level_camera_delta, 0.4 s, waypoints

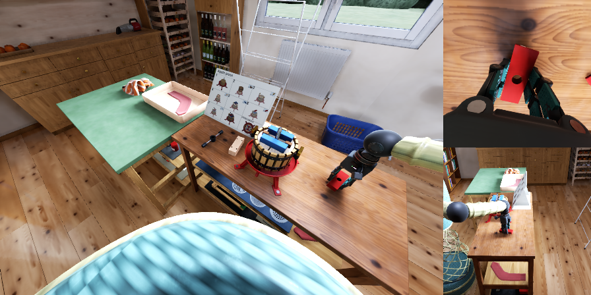R 511 573 327, -1 100 1, -59 -1 81, 38. Camera 1376, 0 74 67, 100 0 0

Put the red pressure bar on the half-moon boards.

R463387514500492500492
